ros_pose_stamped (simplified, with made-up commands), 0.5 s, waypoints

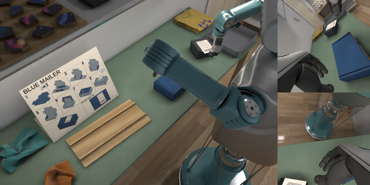R 372 -309 950, 39 -49 -78, -38 69 -62, 22, tips 15 28 125, 21 65 125, 4 65 126. L 510 44 958, 13 4 -99, -32 95 0, 30, tips 15 -24 124, 21 -69 125, 4 -69 126. Base. Camera 36 785 1856, 39 -50 -77, -78 -63 1
right_pose: {position: {x: 0.3718, y: -0.3087, z: 0.9499}, orientation: {x: -0.254, y: 0.909, z: -0.303, w: 0.129}}
right_gripper: {position: 0.0220}
right_thumb: {thumb_x: 0.0152, thumb_y: 0.0282, thumb_z: 0.1245}
right_index: {index_x: 0.0213, index_y: 0.0652, index_z: 0.1253}
right_middle: {middle_x: 0.0040, middle_y: 0.0651, middle_z: 0.1258}
left_pose: {position: {x: 0.5097, y: 0.0444, z: 0.9578}, orientation: {x: -0.160, y: 0.985, z: 0.011, w: 0.068}}
left_gripper: {position: 0.0297}
left_thumb: {thumb_x: 0.0149, thumb_y: -0.0244, thumb_z: 0.1241}
left_index: {index_x: 0.0210, index_y: -0.0690, index_z: 0.1254}
left_middle: {middle_x: 0.0041, middle_y: -0.0693, middle_z: 0.1256}
base: {forward: 0.0000, left: 0.0000, turn_left: 0.000}

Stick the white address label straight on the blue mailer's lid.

right_pose: {position: {x: 0.3595, y: -0.3571, z: 0.9099}, orientation: {x: -0.414, y: 0.770, z: -0.426, w: 0.231}}
right_gripper: {position: 0.0218}
right_thumb: {thumb_x: 0.0152, thumb_y: 0.0289, thumb_z: 0.1242}
right_index: {index_x: 0.0213, index_y: 0.0643, index_z: 0.1253}
right_middle: {middle_x: 0.0040, middle_y: 0.0653, middle_z: 0.1258}
left_pose: {position: {x: 0.5095, y: 0.0441, z: 0.9584}, orientation: {x: -0.160, y: 0.985, z: 0.012, w: 0.068}}
left_gripper: {position: 0.0301}
left_thumb: {thumb_x: 0.0147, thumb_y: -0.0242, thumb_z: 0.1241}
left_index: {index_x: 0.0210, index_y: -0.0692, index_z: 0.1255}
left_middle: {middle_x: 0.0041, middle_y: -0.0696, middle_z: 0.1257}
base: {forward: -0.0002, left: -0.0001, turn_left: 0.000}
